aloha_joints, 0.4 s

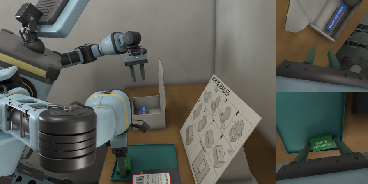R joints 134 66 -113 137 83 -78 84, 367 -275 21, 0 -1 -100, -24 -97 1, 82. L joints 119 41 -71 88 95 -96 -38, 576 212 152, 1 -22 -97, -100 -8 1, 40. Torso joints 317. Base. Camera 271 -930 497, 24 91 -33, 96 -28 -9
[2.079, 0.720, -1.242, 1.541, 1.661, -1.684, -0.659, 0.36, 2.332, 1.154, -1.973, 2.386, 1.450, -1.367, 1.468, 0.75, 0.317, 0.000, 0.000, 0.000]

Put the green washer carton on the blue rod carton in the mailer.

[2.079, 0.720, -1.242, 1.541, 1.661, -1.684, -0.659, 0.36, 2.332, 1.154, -1.972, 2.386, 1.450, -1.367, 1.468, 0.69, 0.317, 0.000, 0.000, 0.000]
